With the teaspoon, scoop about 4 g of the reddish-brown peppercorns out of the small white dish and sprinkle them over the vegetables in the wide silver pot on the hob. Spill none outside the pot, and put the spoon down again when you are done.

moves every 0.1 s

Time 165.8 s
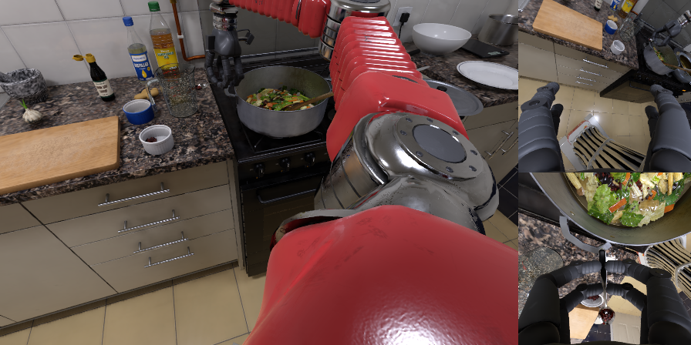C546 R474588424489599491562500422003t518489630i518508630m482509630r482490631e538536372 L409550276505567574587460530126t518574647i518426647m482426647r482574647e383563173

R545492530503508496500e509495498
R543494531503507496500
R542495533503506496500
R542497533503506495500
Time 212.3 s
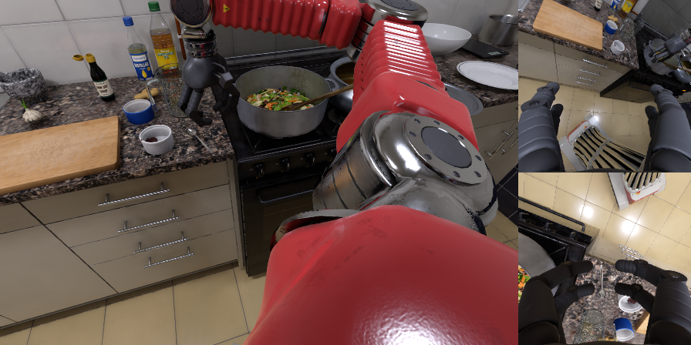C546 R471585377500600500424501435028t518478630i518521630m482522631r482478630e551537369 L409550276505567574587460530126t518574647i518426647m482426647r482574647e383563173

hold
hold
hold
hold
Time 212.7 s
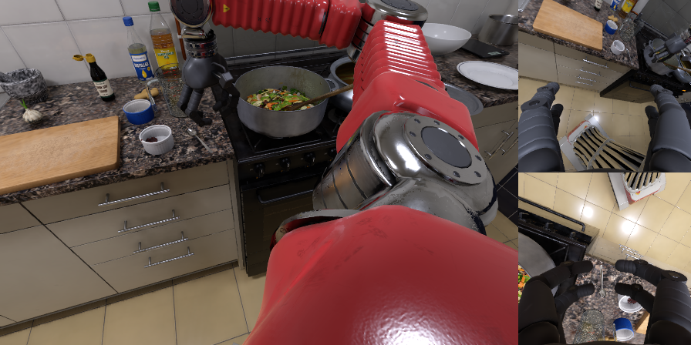C546 R471585377500600500424501435028t518478630i518521630m482522631r482478630e551537369 L409550276505567574587460530126t518574647i518426647m482426647r482574647e383563173

hold
hold
hold
hold
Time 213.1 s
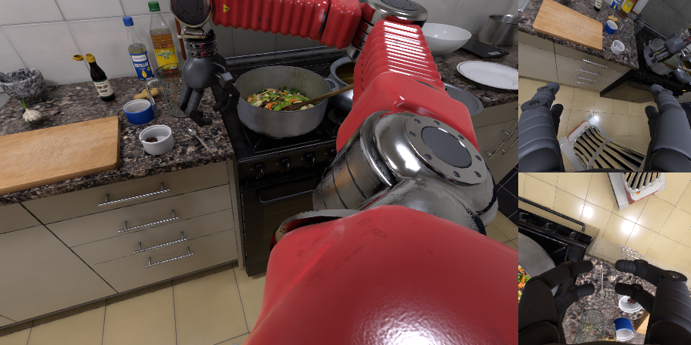C546 R471585377500600500424501435028t518478630i518521630m482522631r482478630e551537369 L409550276505567574587460530126t518574647i518426647m482426647r482574647e383563173

hold
hold
hold
hold
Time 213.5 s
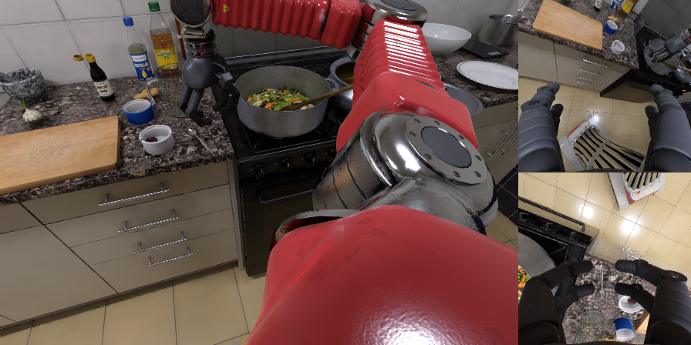C546 R471585377500600500424501435028t518478630i518521630m482522631r482478630e551537369 L409550276505567574587460530126t518574647i518426647m482426647r482574647e383563173

hold
hold
hold
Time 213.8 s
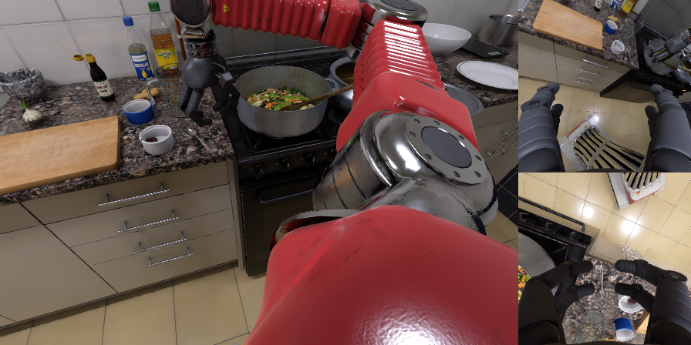C546 R471585377500600500424501435028t518478630i518521630m482522631r482478630e551537369 L409550276505567574587460530126t518574647i518426647m482426647r482574647e383563173

hold
hold
hold
hold
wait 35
done
